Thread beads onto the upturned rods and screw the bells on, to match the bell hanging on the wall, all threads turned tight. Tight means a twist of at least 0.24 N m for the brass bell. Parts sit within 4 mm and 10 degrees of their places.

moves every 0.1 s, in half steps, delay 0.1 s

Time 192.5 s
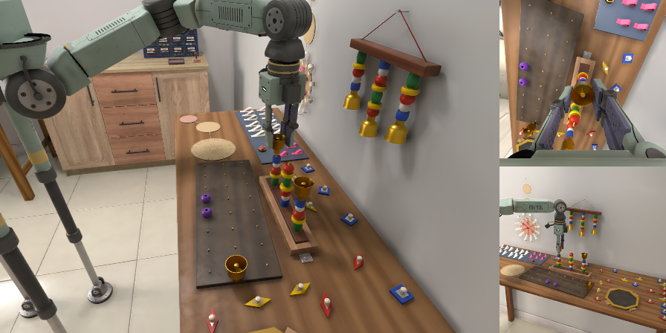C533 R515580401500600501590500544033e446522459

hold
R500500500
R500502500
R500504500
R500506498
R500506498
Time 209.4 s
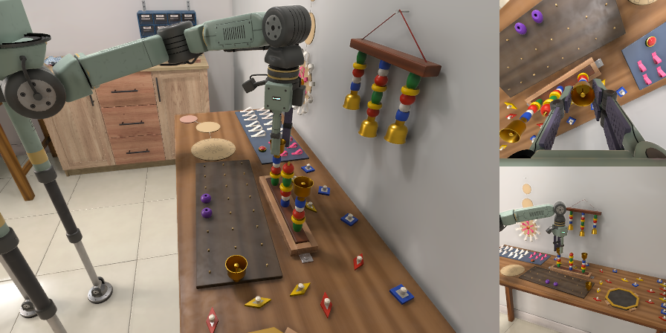C533 R515583401501600500549500587033e451541462

R500500500500458500509
R500500500500410500500
R500500502500388500500
R500500502500384500500
R500500500500382500500
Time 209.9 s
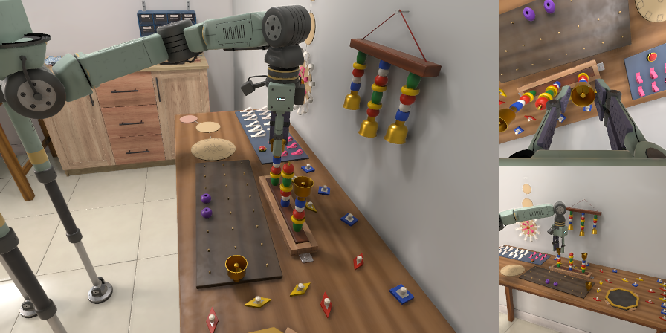C533 R515583401500600500492500600042e450538462

R500500500500382500500
R500500500500384500500
R500500502500384500500
R500500500500382500500
R500500500500384498500
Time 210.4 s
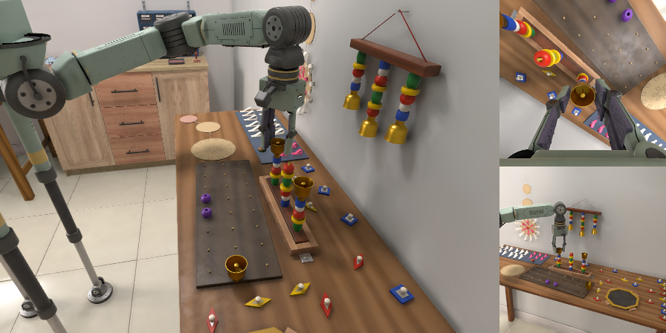C533 R515583401500600501408500540042e449534461

R498500500500386498500
R500500502498384500500
R500500500498384500500
R500500500500384500500
R498498500500386500500
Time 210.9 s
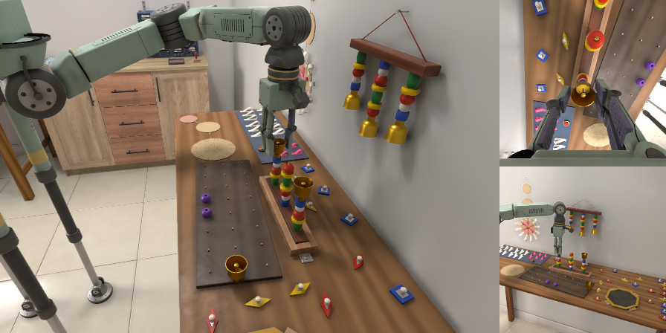C533 R515583401500600500426500432042e448529461

R498498500500390500481
R500500500500432500500
R500500500500476500500
hold
hold
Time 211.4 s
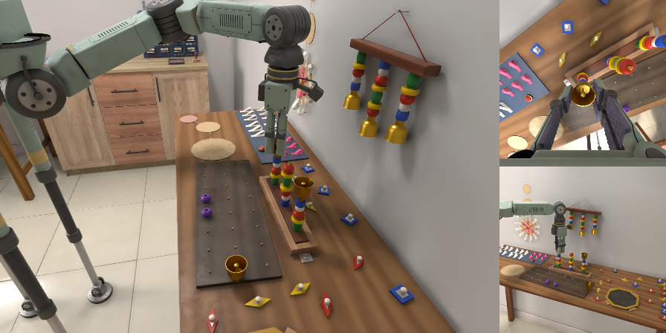C533 R515583401500600500471500404033e447526461

hold
hold
hold
R500500500500546500500
R500500500500594500500
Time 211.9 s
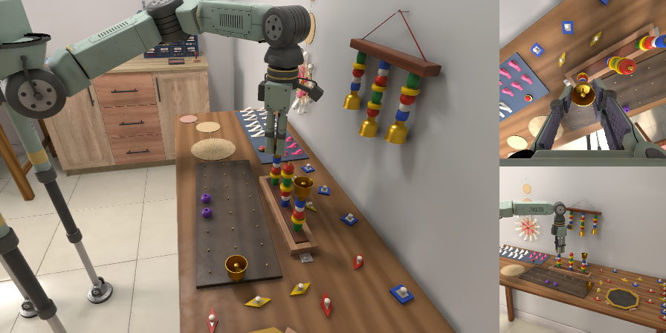C533 R515583401500600500459500409033e447526461

R502500500500616500500
R502500500500616500500
R500500500500618500500
R500500500500616500500
R500500500500618500500
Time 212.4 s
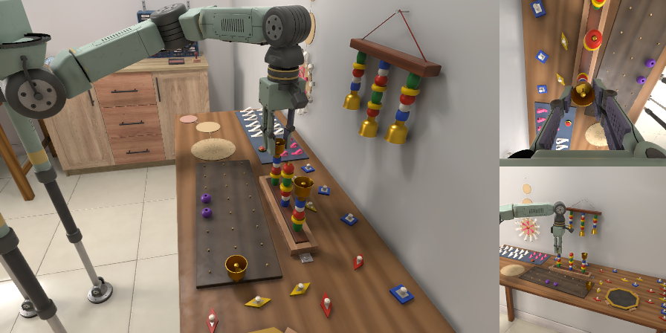C533 R515583401500600500400500492033e449532462

R500500500500610500500
R500500500500584500500
R500500500500466500500
hold
hold
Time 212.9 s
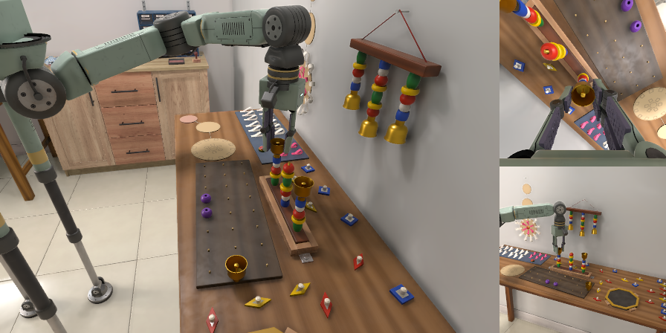C533 R515583401500600500402500520033e449534462

hold
hold
R500500502500510500500
R500500502500520500500
R500500502500518500500
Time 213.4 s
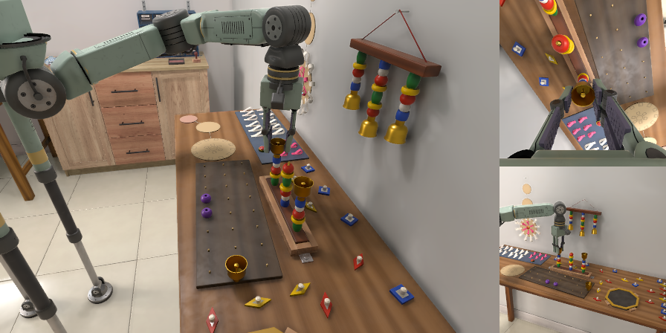C533 R515583401500600500403500525033e449534462

hold
hold
R500500502500502500511
hold
hold
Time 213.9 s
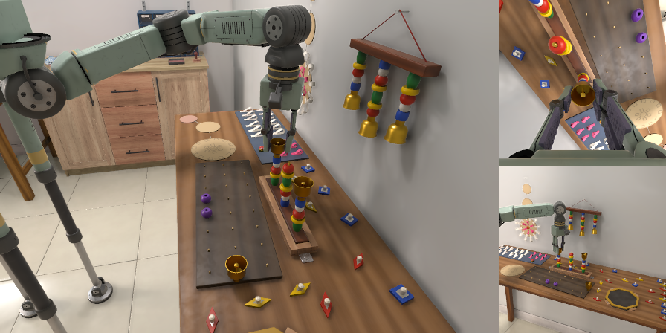C533 R515583402500600500404500526040e449534462

hold
R498496498500502500500
R498474498
R499452494500504500500
R491450469500516500500
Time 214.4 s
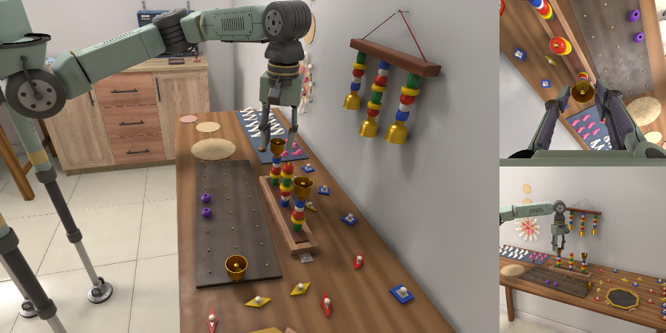C533 R515578401500600500404500528044e449532461

R481460438500532500500
R473484415500540500500
R472504408500542500500
R471518404500542500500
R471526406500540500500
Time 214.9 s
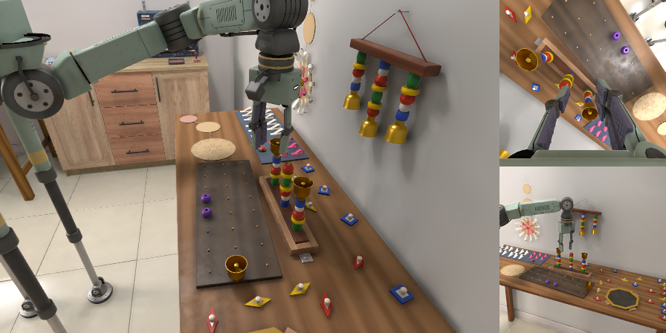C533 R509574380500600500419500559044e454530451

R471534406500542500500
R472540409500542500500
R472544411500542500500
R473544413498540500500
R473544413498540500500
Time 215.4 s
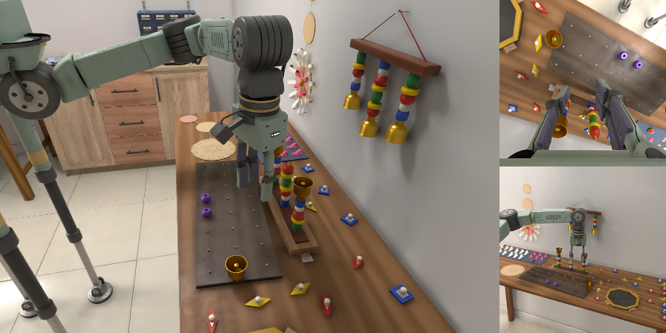C533 R500586354500600500450500587044e462536436

R473544413500540500500
R473546413500540500500
R474548419498538500500
R483548448498524500500
R492542475
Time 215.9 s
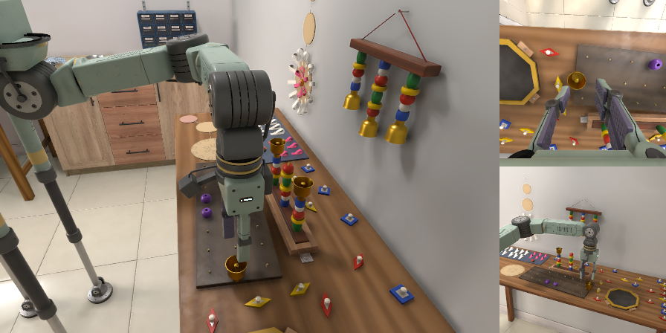C533 R494597335499600500477500597044e466542421

R499526492
R500508498500500498500
hold
hold
R500514500
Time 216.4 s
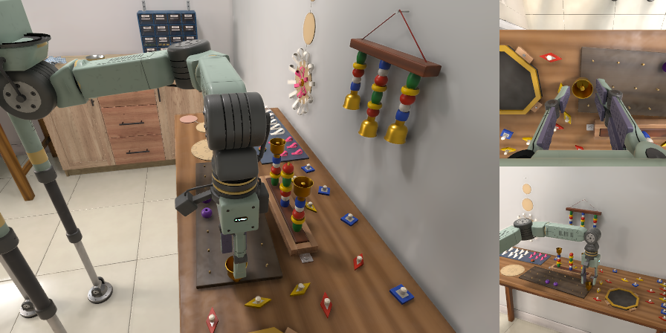C533 R494601334500600500478500598044e466544420

R500528500
R500530500
R500520500
R500510500
hold
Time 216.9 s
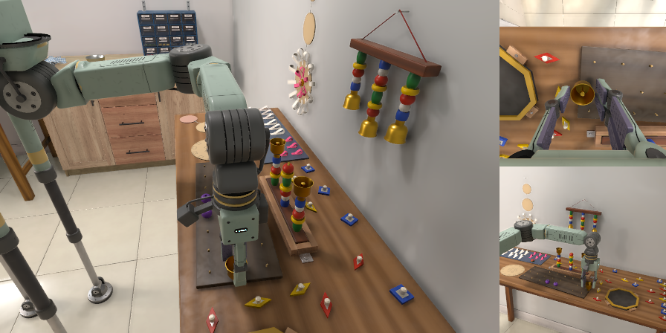C533 R494606334500600500478500598044e467547421

hold
R500500500500500500484
hold
hold
hold
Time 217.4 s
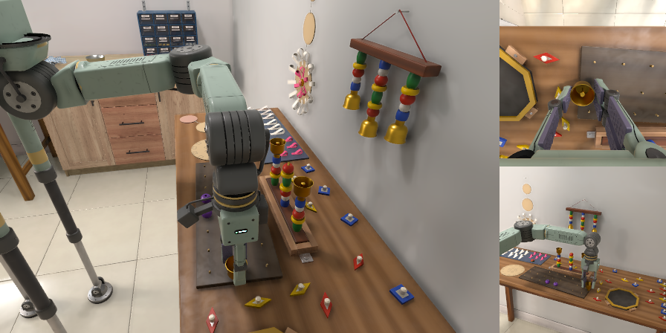C533 R494606334500600500478500598034e467547421

hold
hold
hold
hold
R500482502
R501464504500492500500
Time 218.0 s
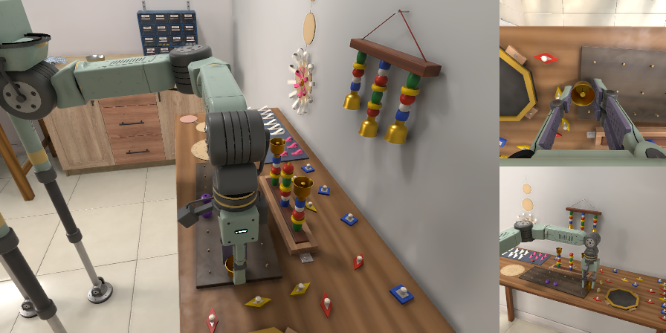C533 R494605335500600500478500598033e467546421

R504456510500454500500
R507460517500414500500
R508464525500394500500
R509468531500390500500
R512474534498388500500
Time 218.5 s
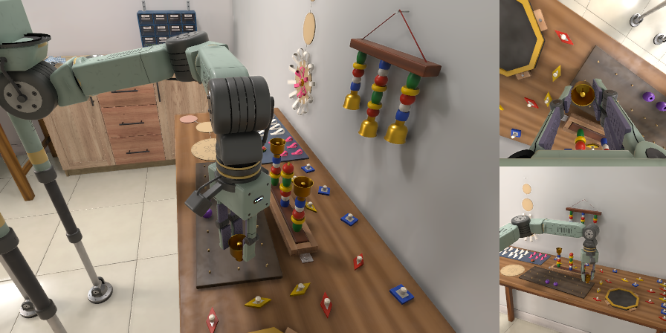C533 R496594340500600500413500550033e465539424

R512476536498388500500
R513478538500390502500
R513478538500388502500
R512478536500390500500
R512478536502388500500
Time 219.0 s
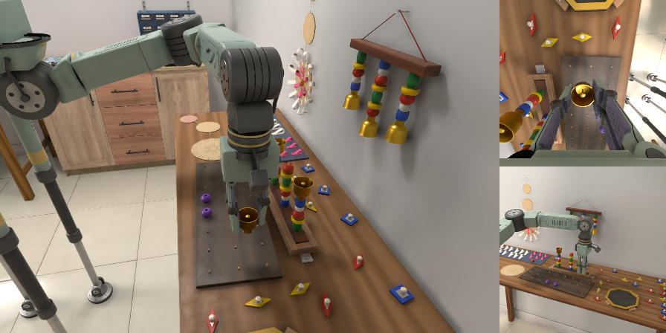C533 R500588350500600500412500453033e462532432

R512478536502388500500
R513478538500388500500
R513478538500390500500e486480525
R512478536500390500500e492500526
R512478536500390500500e492496522
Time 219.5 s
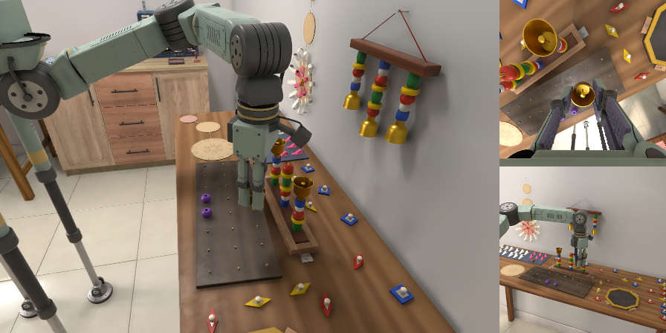C533 R503583360500600500493500400033e458526438

R514478536500388500500e490496522
R513476538500388500500e491496520
R512478536500390500500e487488520
R512478536500390500500e489490518
R512476536500388500500e491496518
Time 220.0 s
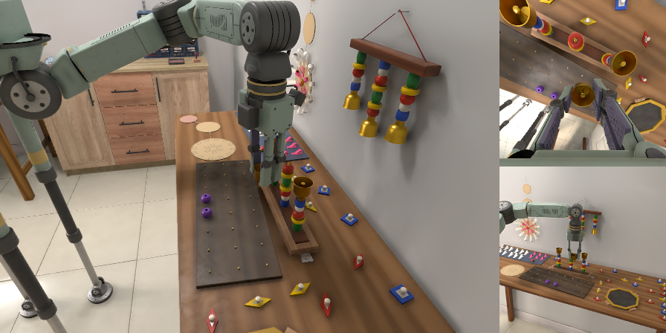C533 R506577370500600500582500443033e455524444

R512478536500388500500
R512478536500388500500
R512478534500388500500
R509482531500398500500
R507490519500434500500
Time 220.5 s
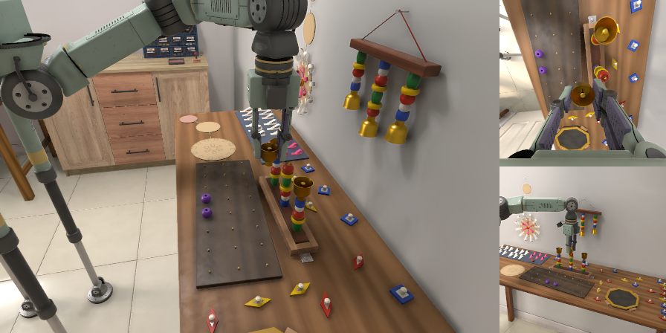C533 R509572378500600500596500529033e450517447

hold
R500500500
R500500500500500500500
hold
R504500501
R521502504
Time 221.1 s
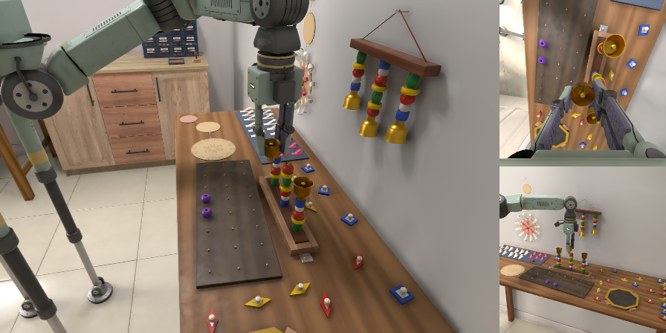C533 R510571379500600500592500539033e450516447

R540506509
R546506510
R542504509500500500500
R527502505
R511502502
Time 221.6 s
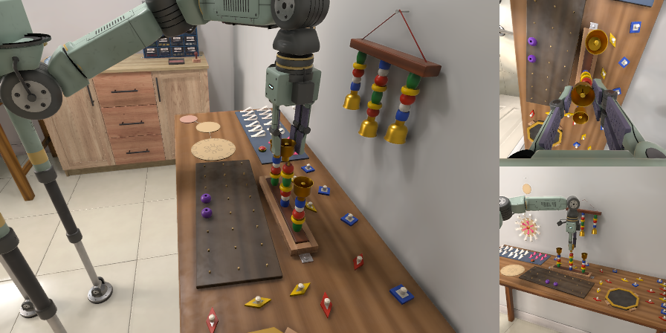C533 R520573381499600500592501539033e454520443

hold
hold
hold
hold
R498502500
R498504500
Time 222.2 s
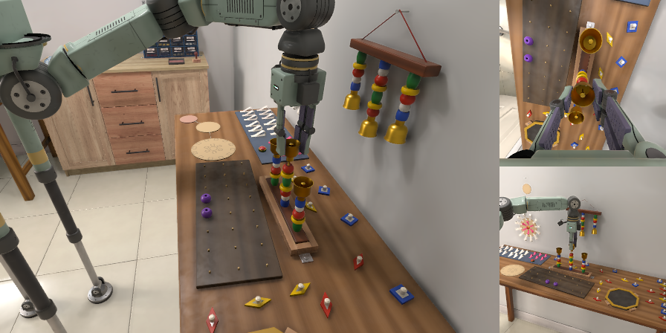C533 R520573382500600500592500539033e454520443

R500506502
R500506502
R500506500
R500506498
R500506500
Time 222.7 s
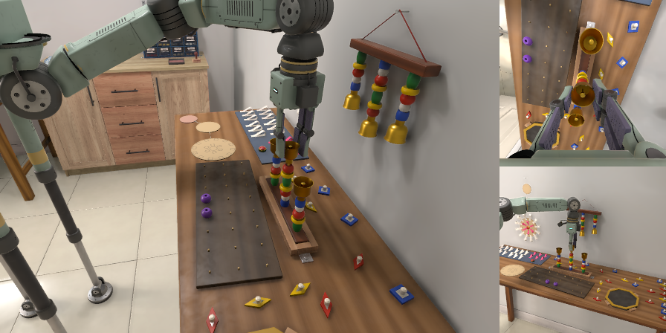C533 R520574382500600500592500539033e454520443

R500506500
R500506500
R500508500
R500500500
hold
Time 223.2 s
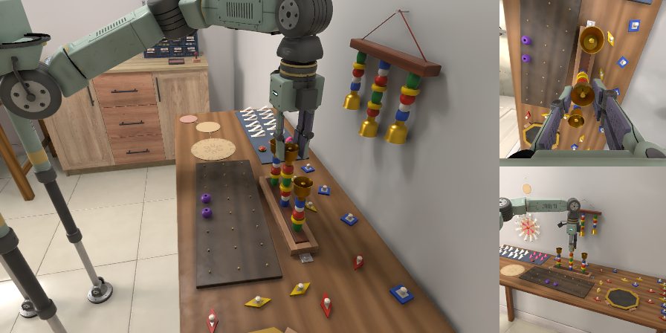C533 R520575382500600500592500539033e454521443

hold
hold
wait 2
R500500502500548500490
R500502502500598500500
R500502502500620502500
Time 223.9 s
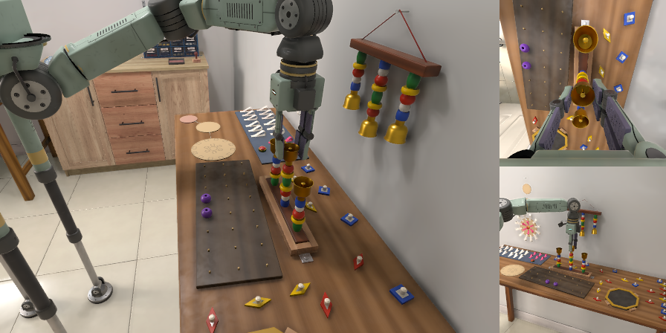C533 R520575382500600500600500495033e454522444

R500502502500620502500
R500502502500620500500
R498502502500620500500
R500502502500620500500
R500502502500620500500
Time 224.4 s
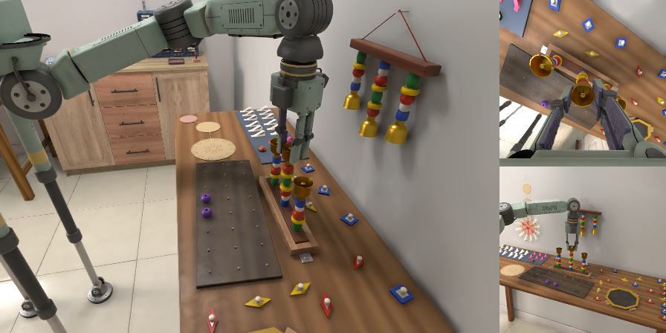C533 R520575382500600500550500414033e456528445

R500502502500620500500
R500502502500622500500
R500502502500618500500
R500502502500622500500
R500502502502622500500
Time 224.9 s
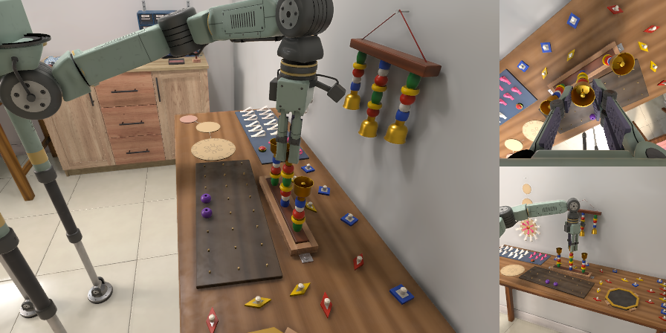C533 R520575382500600500436499423033e458532445

R500502502500622500500
R500502502500618500500
R500502500500618500500
R500502500500620500500e498496500
R500502500500620500500
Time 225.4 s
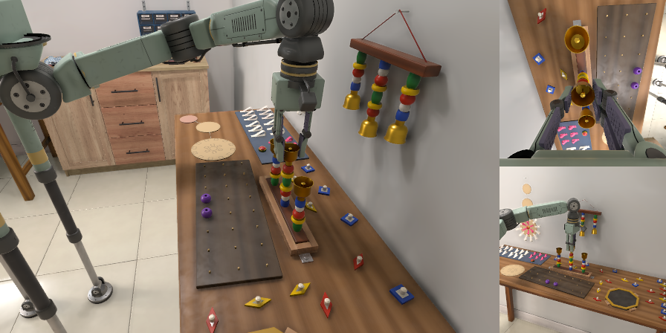C533 R520575382500600500400500509033e458534445

R500502502500622500500
R500502502500622500500
R500502500500620500500
R500502500500622500500e494488503
R500502500500622500500
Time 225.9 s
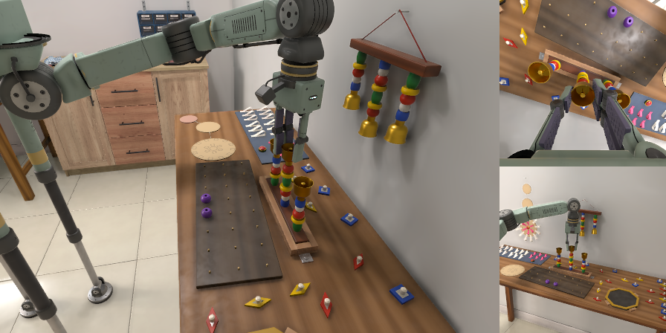C533 R520575382500600500463500593033e458534445

R500502502500622500500
R500502502500622500500
R500502502500614500500
R500502500500572500500
R500502500500518500510
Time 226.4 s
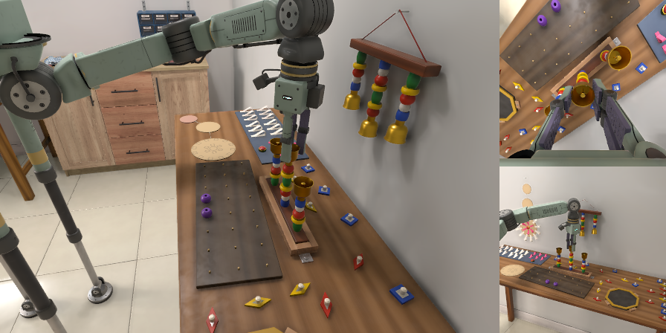C533 R520575382500600500557500582033e459536444

R500502502500454500509
R500502500500404500500
R500500498500380498500
R500500500500376498500
R500498500500376500500
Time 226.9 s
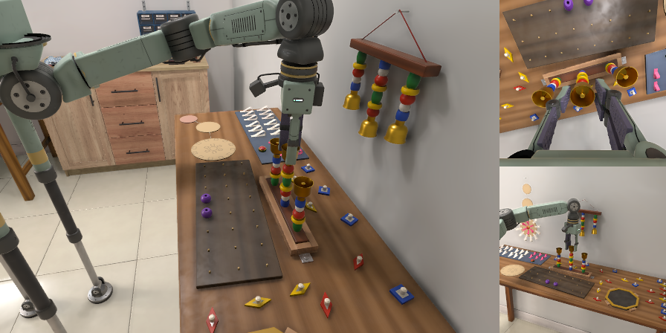C533 R520576382500600500481500598042e458534445

R500500500498378500500
R500500500500378500500
R500498500500380500500
R500500500500380500500
R500500500500376500500
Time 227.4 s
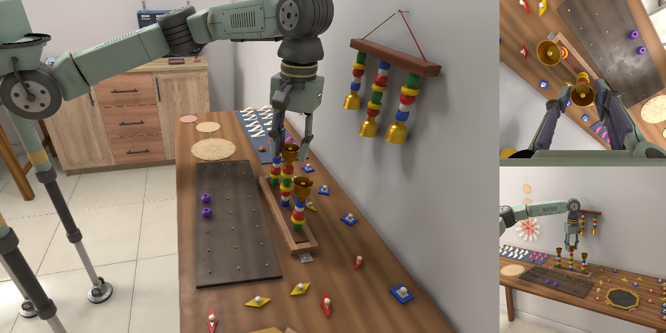C533 R520576382500600500404500527042e457530445

R500500502500378500500
R500500500500378498500
R500500500500378500500
R500498500500380500500
R500500500500376500500
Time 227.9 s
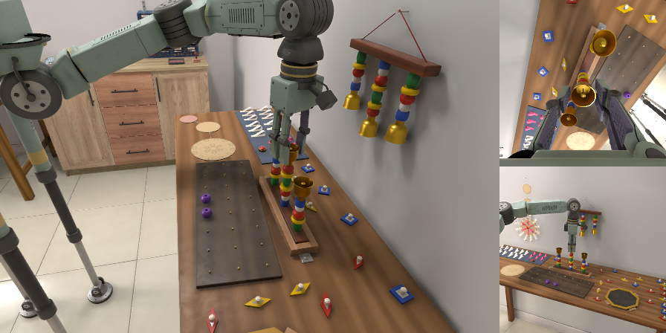C533 R520576382500600500443500418042e455525444

R498500500500376500500e496492501
R500500500500378500500
R500500500500378500500e498494500
R500500500500380500500e500504502
R500500500500378500500
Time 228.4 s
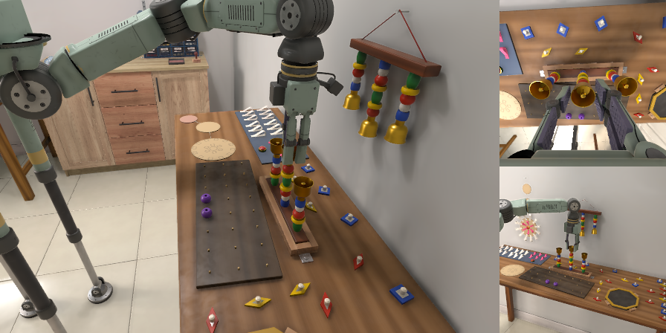C533 R520576382499600500549500413042e455523444

R500500500500376500500e500506502
R500498500500378500500e502506502
R500502500500378500500
R500500500500380500500
R498498498500378500500
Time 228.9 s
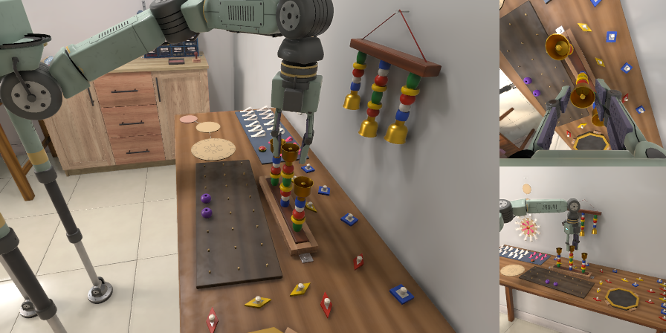C533 R520575382500600500600500506042e454521444

R500500500500386500482
R500500500500426500500
hold
hold
hold
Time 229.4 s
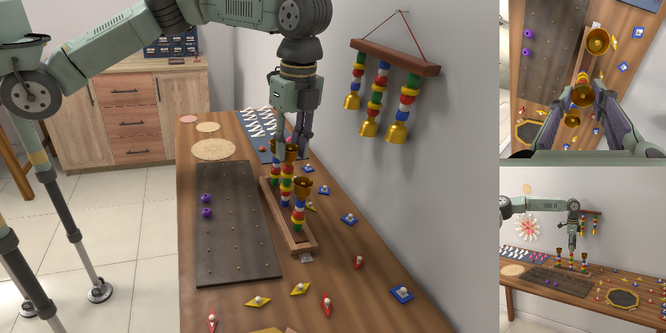C533 R520575382500600500588500548033e453518443

hold
hold
hold
hold
hold
R500500500500548500500
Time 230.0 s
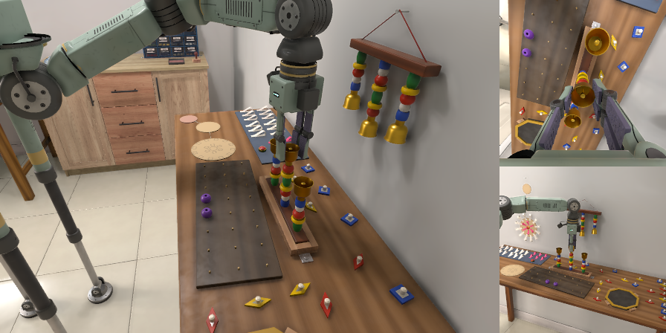C533 R520575382500600500590500544033e453518443

R500500500500598500500
R500500502500618500500
R500500500500622500500
R500500500500624500500
R500500500500622500500
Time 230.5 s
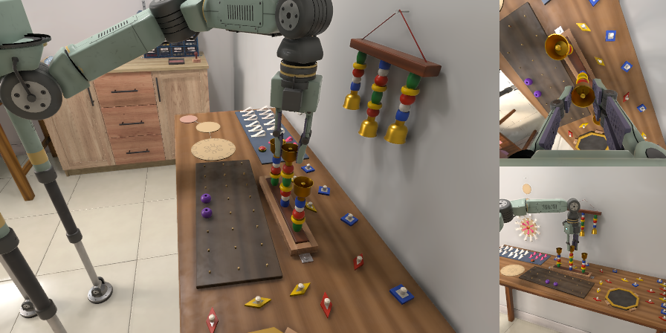C533 R520576382500600500587500451033e455524444

R500500500500622500500
R500500500500622500500
R500500500500622500500
R500500500500622500500
R500500502500622500500
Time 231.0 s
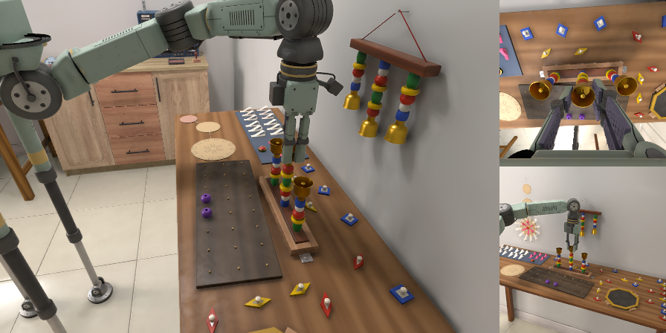C533 R520576382500600500484500401033e457529445

R500500502500622500500
R500500502500624500500
R500500502500622500500
R500500502500622500500
R500500502500620500500
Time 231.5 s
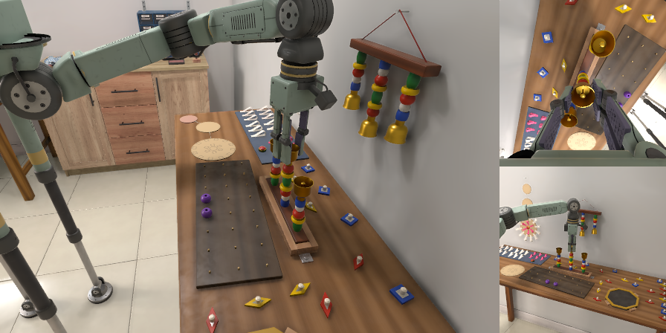C533 R520576382500600500407500462033e458533445

R500500502502622500500
R500502500502622500500
R500502502500620500500e498496502
R500500502500622500500
R500500502500622500500
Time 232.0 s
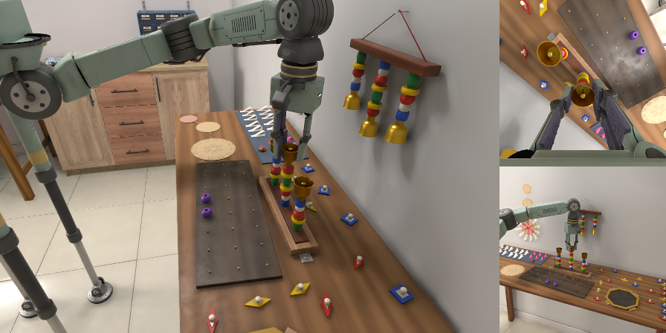C533 R520576382500600500433500574033e458534445

R500502500500622500500
R498500502500624500500e498498502
R498500502500622500500e494486503
R500500502500620500500
R500500502500614500500
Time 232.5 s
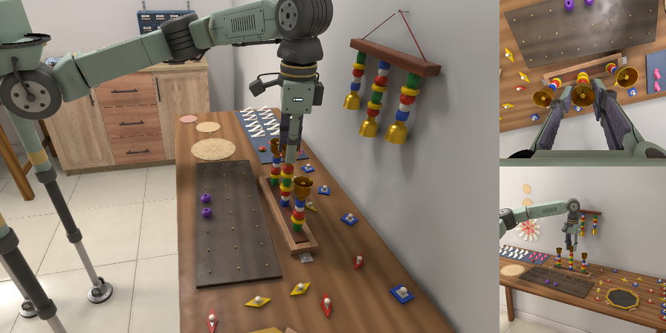C533 R520576382500600500527500596033e458534445

R500500500500572500500
R500500500500520500510
R500500502500456500509
R500500502500404500500
R500500500500382500500
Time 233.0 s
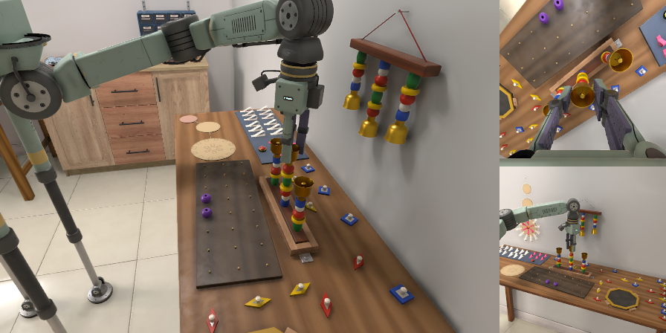C533 R520576382500600500525500597042e458534445

R500500498500376500500
R500500500500376500500
R500500500500378500500
R500500500500378500500
R500500500500376500500
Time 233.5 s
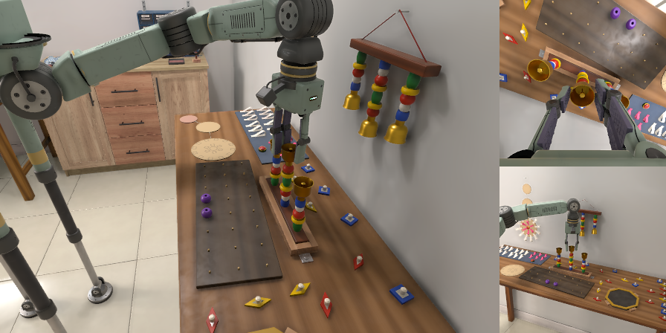C533 R520576382500600500417500555042e457530445

R500500500500376500500
R500500500500378500500
R500500500500378500500
R500500500500378500500
R500500500500378498500
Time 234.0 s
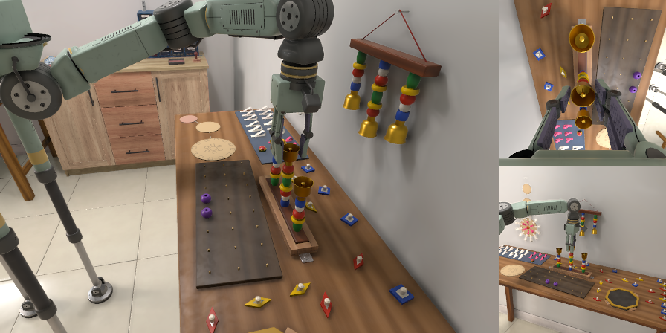C533 R520576382500600500414500449042e456525444

R500500500500380498500
R500498500500378500500e498496500
R500498500500376500500
R500500500500378500500e500504502
R500500500500380500500
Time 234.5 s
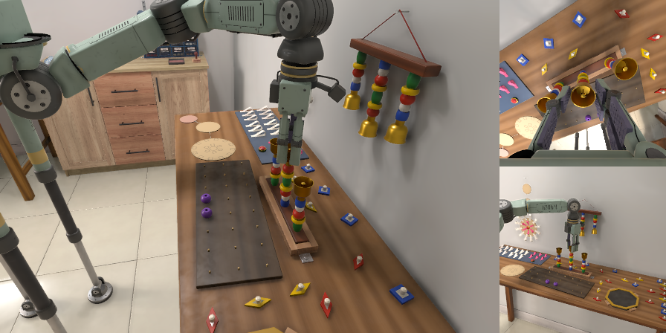C533 R520576382500600500497500400042e455523444

R500502500500376500500e498494498
R500500500500378500500e500504502
R498500500500376500500
R500500502500378500500e498500502
R500498500500378500500e502508502
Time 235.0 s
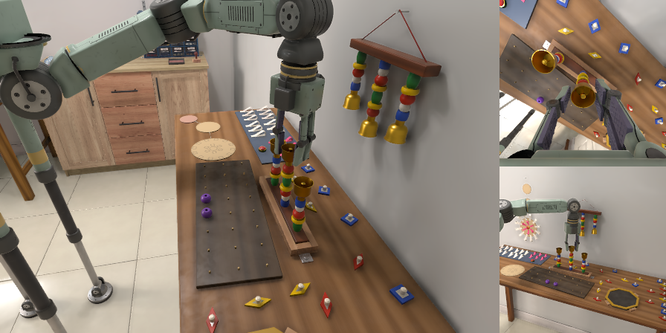C533 R520576382500600500589500455042e455523444

R500500500500380500500
R500500500500376500500
R500500498500386500482
R500500500500428500500
R500500500500472500500
